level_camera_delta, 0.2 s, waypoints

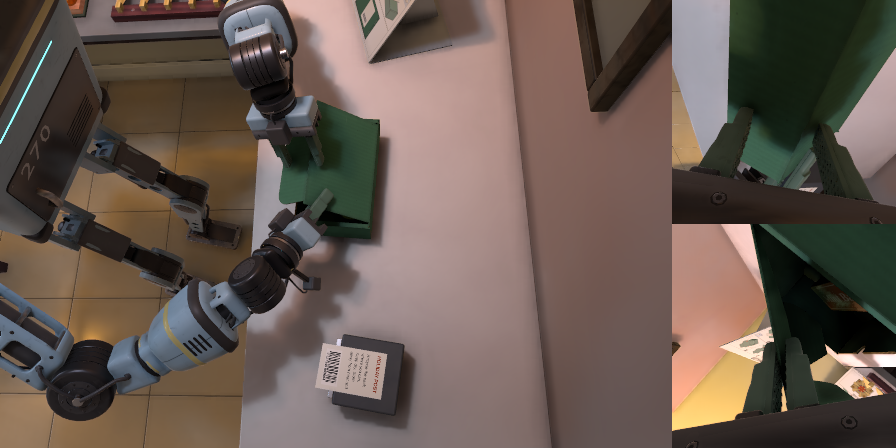R -99 872 329, 47 34 82, -60 80 1, 6. L -135 850 397, 19 91 -35, 97 -24 -9, 52. Base. Camera 1005, -8 95 30, 100 9 0

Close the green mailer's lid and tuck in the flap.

R500500501500500501494 L517514497499500491499 B500500500
